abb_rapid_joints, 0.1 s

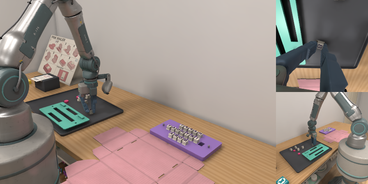R joints -26 37 121 0 22 124, 438 195 787, -1 0 -100, 99 -15 -1, 16. Torso joints 145. Base. Camera -66 -869 1371, 55 74 -38, 81 -59 2
MoveAbsJ [-25.6,37.2,121.3,0.1,21.8,124.2], vmax, fine, tool0;
g_MoveTo 15.8;
Set_torso [145.0];
Set_base [0.0,0.0,0.0];

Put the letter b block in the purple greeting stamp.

MoveAbsJ [-25.5,34.9,121.6,0.1,23.7,124.1], vmax, fine, tool0;
g_MoveTo 0.0;
